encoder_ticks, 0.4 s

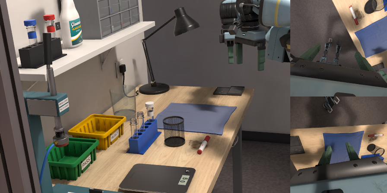R joints 35 111 19 132 -52 89 -100, 302 -335 248, 7 13 -99, 55 82 15, 45. L joints 151 5 -95 78 127 -97 74, 431 -30 315, 0 0 -100, 0 -100 0, 110. Torso joints 434. Camera 1311 1152 702, -35 -88 -32, -91 40 -8
2446,3306,2259,3546,1456,3064,905,45,3767,2110,970,2939,3492,949,2884,110,434

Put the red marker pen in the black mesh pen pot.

2567,3199,2087,3600,1339,3042,1115,45,3767,2111,970,2940,3492,949,2885,110,434
